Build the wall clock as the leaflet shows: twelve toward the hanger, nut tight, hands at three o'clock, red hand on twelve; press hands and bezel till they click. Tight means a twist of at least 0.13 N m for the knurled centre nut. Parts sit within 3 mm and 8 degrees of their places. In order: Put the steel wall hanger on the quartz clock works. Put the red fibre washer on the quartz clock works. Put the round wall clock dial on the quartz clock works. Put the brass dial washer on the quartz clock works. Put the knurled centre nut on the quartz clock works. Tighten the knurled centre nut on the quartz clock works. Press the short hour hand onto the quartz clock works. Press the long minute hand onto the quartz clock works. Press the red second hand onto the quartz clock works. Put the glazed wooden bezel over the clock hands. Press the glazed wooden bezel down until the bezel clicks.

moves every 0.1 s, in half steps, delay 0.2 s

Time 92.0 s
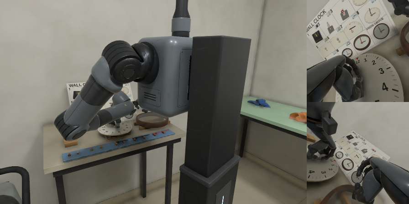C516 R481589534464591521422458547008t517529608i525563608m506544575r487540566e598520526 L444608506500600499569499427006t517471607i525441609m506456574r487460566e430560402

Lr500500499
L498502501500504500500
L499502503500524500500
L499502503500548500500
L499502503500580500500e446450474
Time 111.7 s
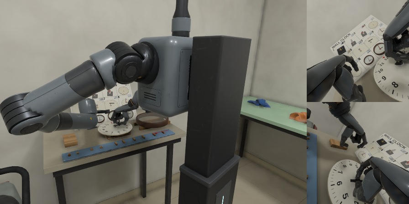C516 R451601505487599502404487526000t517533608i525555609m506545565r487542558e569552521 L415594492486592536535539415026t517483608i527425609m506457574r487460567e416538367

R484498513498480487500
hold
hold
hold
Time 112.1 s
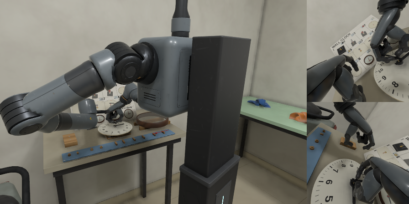C516 R445601509501600499400501503000t517533608i525555609m506545565r487542558e554538532 L415595491486592536535539415026t517483608i527425609m506457574r487460567e416538367

R500502500501502502500
R500504500501504502500
R502506499
R502510499500504500500
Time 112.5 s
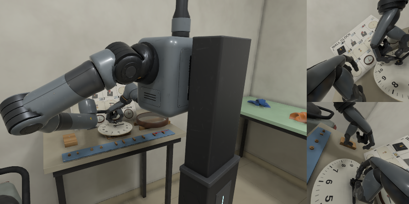C516 R445601509500600499400500504000t517533608i525555609m506545565r487542558e554538531 L415595491486592536535539415026t517483608i527425609m506457574r487460567e416538367

R499514498
R500514500
R500514500
R502514499
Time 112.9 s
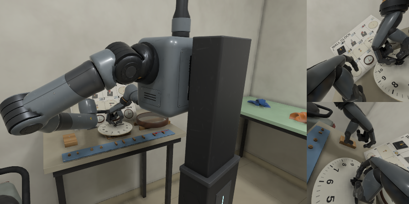C516 R445604509500600499400500506000t517533608i525555609m506545565r487542558e555540531 L415594491486592536535539415026t517483608i527425609m506457574r487460567e416538367

R500512500
R500512500
hold
hold
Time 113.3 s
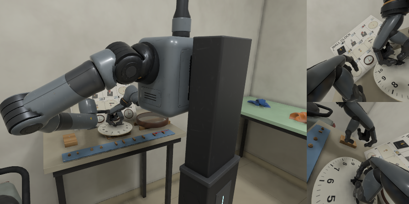C516 R445605509500600499400500506001t517533607i525555608m506545565r487542558e555540530 L415594491486592536535539415026t517483608i527425609m506457574r487460567e416538367

R500510500500504500500t501506498m500500501
R501510502500508500500t502510497i500493497
Rt502512495i499491495m500500499r500500499
R500512500
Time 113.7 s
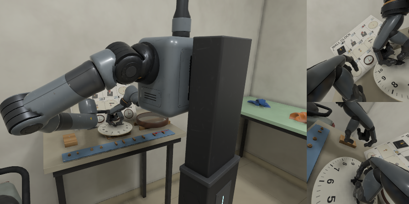C516 R445605509499600499400499508001t517533607i525555608m506545565r487542558e555541530 L415594491486592536535539415026t517483608i527425609m506457574r487460567e416538367

R500516500
R500518500r500501499
R500520500
R501522502
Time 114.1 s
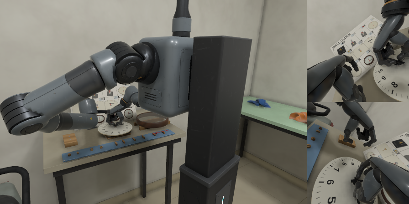C516 R445605509499600499400499509001t516533607i525555608m506545564r487542557e555542529 L415594491486592536535539415026t517483608i527425609m506457574r487460567e416538367

R501520502499502498500
hold
hold
R501512502t502509498i499492497
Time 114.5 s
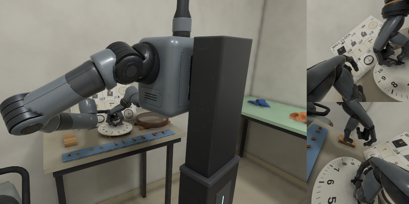C516 R445605509499600499400499510001t516533606i525555608m506545564r486543557e555542529 L415594491485592536535539415026t517483608i527425609m506457574r487460567e416538367

R501504502t501503499i500497499
R501504502t500499500i500501500
R501504502t500498499
Rt500498500i500503500
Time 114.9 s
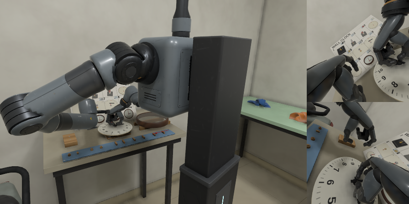C516 R445605509500600499400500510001t516532607i525555608m506545564r486543557e555542529 L415595491486592536535539415026t517483608i527425609m506457574r487460567e416538367

Rt500497500i500503500
R500500500i500504500
R500498500t500499500
R500492500t500501500
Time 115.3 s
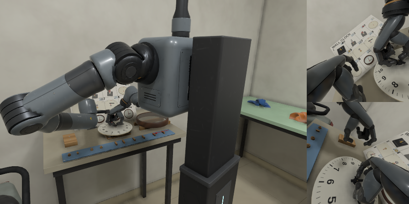C516 R445606509500600499400500510004t516530606i525557608m506545564r486543557e555542529 L415594491486592536535539415026t517483608i527425609m506457574r487460567e416538367

R504484498501502502500t500501501i500503501m500499502r500499502
R521476496502512508500m500500506r500498505
R546472493502526517500t501500501m500499507r500497507
R577476488502544530500m500499507r500498507
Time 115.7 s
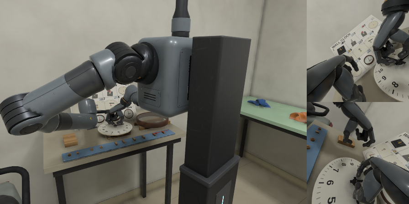C516 R445603509499600499401499511006t516530607i525561608m506544565r486543558e556542529 L415594491486592536535539415026t517483608i527425609m506457574r487460567e416538367

R599484483503558541500i500501500m500500505
R617492479502570544500r500500503
R627496476500578540500m500501502e635550368
R627504476498582526500e604534373
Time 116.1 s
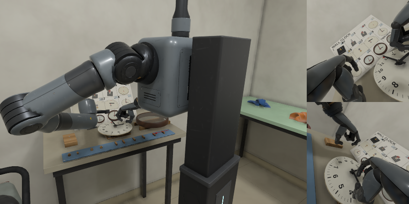C516 R462599506477597505413477544006t517530607i525562609m506544573r487540565e577551520 L415594492486592536535539415026t517483608i527425609m506457574r487460567e416538367

R622514476488582508500m500500501e570526386
R617522479481580494500e544524397
R613526483477576485500e529522407
R592522487479560486500
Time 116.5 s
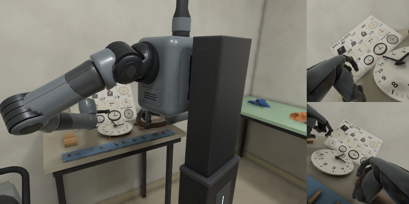C516 R489600502470594517456471585007t517530607i525563609m506544575r487540566e600559494 L415594491486592536535539415026t517483608i527425609m506457574r487460567e416538367

R564516490486542489500
R535508493492524493500
hold
R502502499
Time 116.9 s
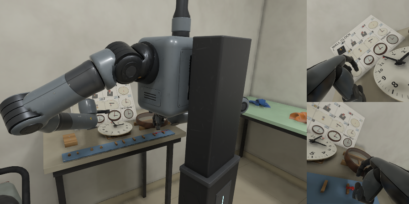C516 R506604499483598513490485598007t517530607i525563609m506544575r487540566e606561479 L415594491486592536535539415026t517483608i527425609m506457574r487460567e416538367

hold
hold
R500506500495502496500
R498516501491504487500
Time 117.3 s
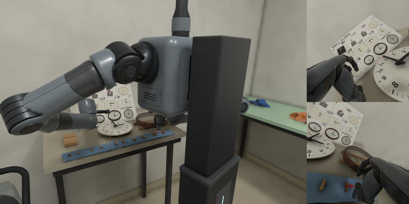C516 R507605499485598513492486599007t517530607i525563609m506544575r487540566e606562477 L415594491486592536535539415026t517483608i527425609m506457574r487460567e416538367

R496528502488504481500
R496536502486504480500
R498530501490504485500
R500520500i500499500e487508505
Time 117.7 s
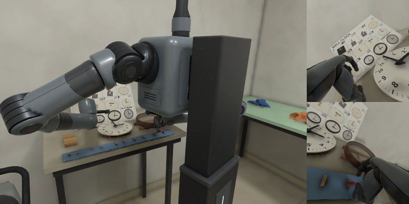C516 R507609499495600507493493600007t517530607i525563609m506544575r487540566e602565476 L415594491486592536535539415026t517483608i527425609m506457574r487460567e416538367

R500510500499500498500t500504500i499495500
hold
R500502500t500504500i499495500
Rt500503500i499495500
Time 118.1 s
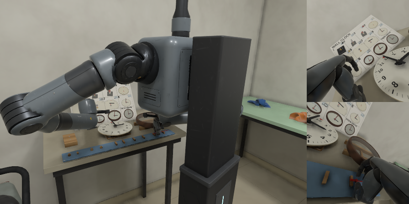C516 R507613499500600503494497600004t517532607i525560609m506544575r487540566e598567476 L415594491486592536535539415026t517483608i527425609m506457574r487460567e416538367

Ri499495500
Rt500502500i499495500
Rt500499499i500499499
R500500500t501502498i500498498m500500498r500500499
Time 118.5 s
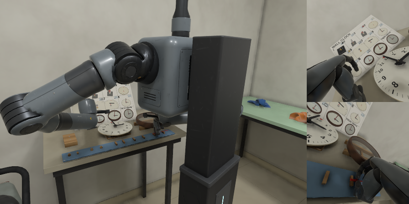C516 R507613499500600503494497600000t517535608i525555609m506544575r487540566e598567476 L415594491486592536535539415026t517483608i527425609m506457574r487460567e416538367

R500498500t501503498i500498498m500500497r500500497
R500490500t501505498i500497498
R498478501500498500500m500500497r500500497
R481470503505486506500t501504499m500500497r500500497
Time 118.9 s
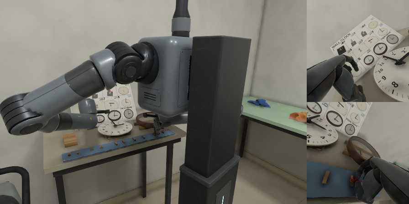C516 R507613499500600503494497600000t517534607i525555609m506544573r487540565e598567476 L415594491486592536535539415026t517483608i527425609m506457574r487460567e416538367

R458462506513470512500m500500497
R430462509522450520500m500500497r500500497
R406468514530432528500e503470581
R392474517529422526500i500496498m500500497r500501498e494462598
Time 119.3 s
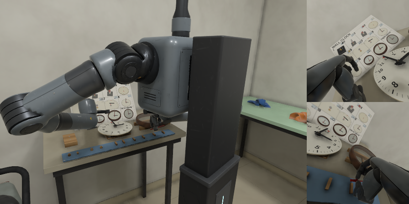C516 R500606500493599509479490597000t517534607i525555609m506544569r487540561e598566479 L415594491486592536535539415026t517483608i527425609m506457574r487460567e416538367

R385480521523416520500e477460601
R381488522512416501500e449460611
R379496523502416481500t501504498m500500499r500501499e410452627
R381500522495420469500e380436631
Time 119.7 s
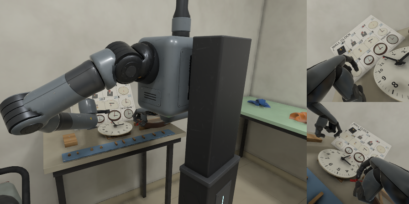C516 R477601503471594516433468567000t517534608i525555609m506544566r487541559e595560498 L415594491486592536535539415026t517483608i527425609m506457574r487460567e416538367

R389502520494428462500
R404500518494438462500
R429498511496452471500
R456496507497470481500
